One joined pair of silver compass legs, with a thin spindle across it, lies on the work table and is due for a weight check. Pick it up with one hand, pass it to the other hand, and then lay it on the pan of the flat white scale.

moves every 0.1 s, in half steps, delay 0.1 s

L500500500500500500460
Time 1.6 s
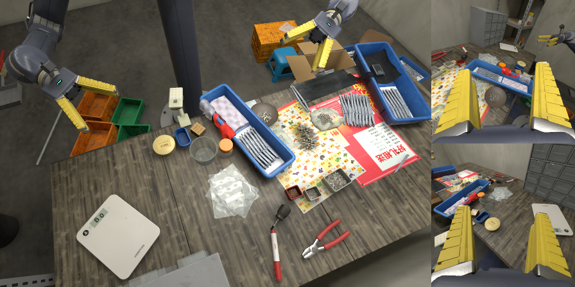C564 R415634340583533455449511415110e335639443 L563627385435517426426465557110e611604514

L504502501500496500460
L508506501500490500460
L514512502498482498500
L520518503498474498460
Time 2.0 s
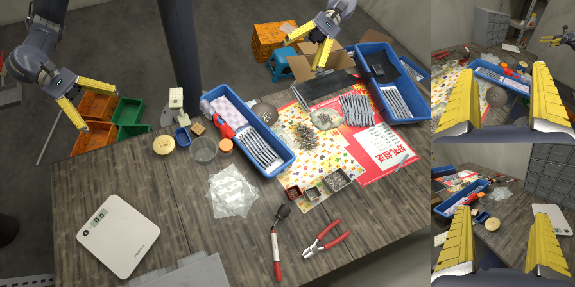C564 R415634340583533455449511415110e335639443 L564627385438517423423465554098e611604515

L526526504499468496460
L528532504499466494465
L530536503501464492500
L530540504503464490500
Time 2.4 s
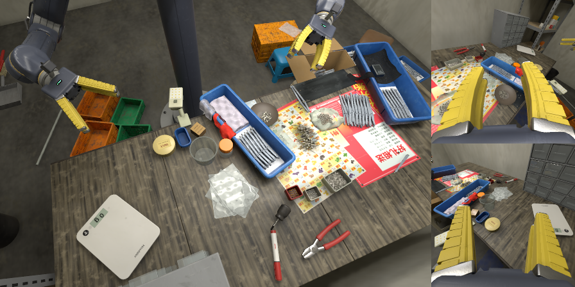C564 R415634340583533455449511415110e335639443 L570633386457518411412468536071e609605521

L528542504508466487500
L528546504512468486500e528448474
L530550504517470482500e525452465
L527554506523472483500e520464461
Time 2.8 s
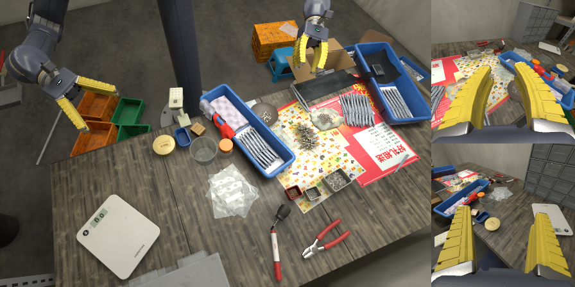C564 R415634340583533455449511415110e335639443 L575642387482527405404475512044e613598520

L525552506527476484500
L521552505530478486500
L519552505530480488500
L517552505532480491500
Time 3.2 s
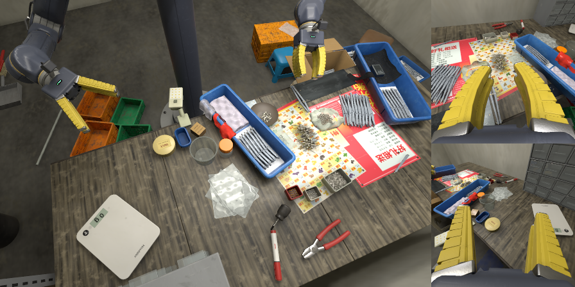C564 R415634340583533455449511415110e335639443 L580653388501545411402485491044e616592512

L516552504534482491500
L516550504533482493500
L512546504531484495500
L509542505527486496500
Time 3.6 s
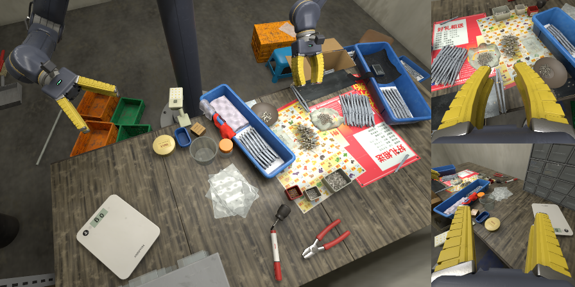C564 R415634340583533455449511415110e335639443 L584664389515564424403494476044e617592502

L508532503523488497500
L506524503516490498500
L504512501510494500500
hold
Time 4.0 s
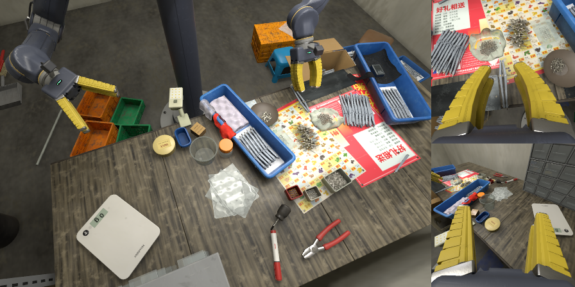C564 R415634340583533455449511415110e335639443 L585670390521573436405500468044e616593495

hold
hold
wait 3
L505514491500500500491
L509528483
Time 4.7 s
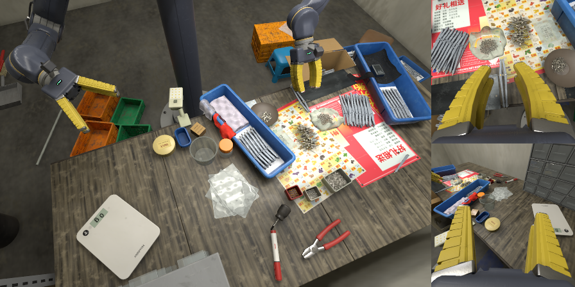C564 R415634340583533455449511415110e335639443 L585670390521574436405500468044e616593494

L512542475
L516548472498500500500
L514550472
L511546479
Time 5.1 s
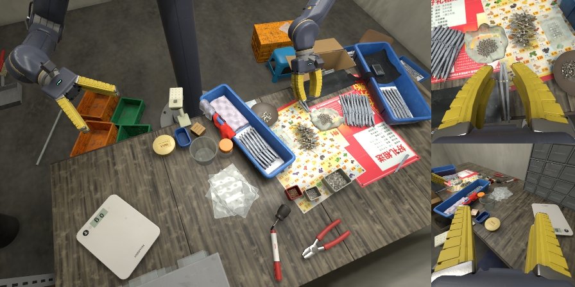C564 R415634340583533455449511415110e335639443 L588680384521574436405500468036e614597490

L504538488
L503528496
L496514512
L492504527
